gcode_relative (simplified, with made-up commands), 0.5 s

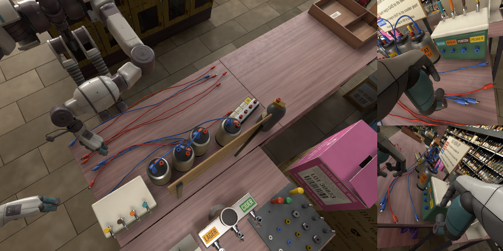R 909 -415 263, 10 22 -97, 40 88 24, 10, tips 24 36 133, 26 80 135, 8 54 93. L 756 -184 150, 8 -11 -99, -83 -56 -1, 11, tips 24 -36 133, 26 -80 135, 8 -54 93. Base. Camera 1241 -34 1184, -30 27 -91, 58 81 4

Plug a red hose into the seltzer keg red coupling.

T1 G91 G1 X0.0 Y0.0 Z0.0 A0.0 B0.0 C0.0 S10.7
T2 G91 G1 X31.2 Y-46.3 Z-40.1 A0.0 B0.1 C-0.5 S10.4
